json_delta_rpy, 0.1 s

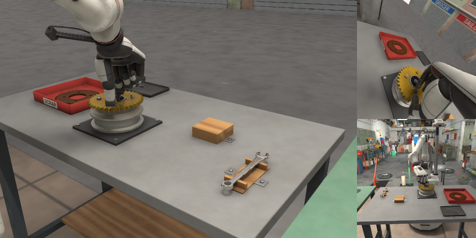R 536 -27 86, 1 -1 -100, 78 62 0, 8, tips 25 45 155, 25 88 157, 9 62 105, -14 57 94, -31 55 84. Base. Camera 18 -751 409, 66 64 -39, 69 -73 -1

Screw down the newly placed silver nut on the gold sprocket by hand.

{"arm": {"position": {"x": -0.4, "y": 0.4, "z": 0.1}, "rotation": {"roll": 0.3, "pitch": 0.3, "yaw": 9.9}}}
